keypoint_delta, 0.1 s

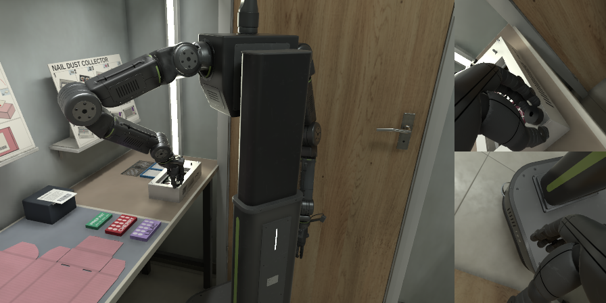R 343 889 1196, 29 82 49, -43 57 -70, 81, tips 13 -10 103, 18 89 104, 3 90 105, -11 90 102, -24 88 86. L -175 564 1118, 0 100 -3, -30 -2 -95, 24, tips 13 -21 104, 20 -58 106, 5 -58 105, -8 -34 55, -18 -33 50. Base. Camera 1400, 1 36 93, 100 -2 0

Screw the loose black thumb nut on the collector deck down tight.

R500500500500500500500500500t500500500 L500498500516501508482499503t500500500i500500500m500500500r500500500l500500500 B500500500
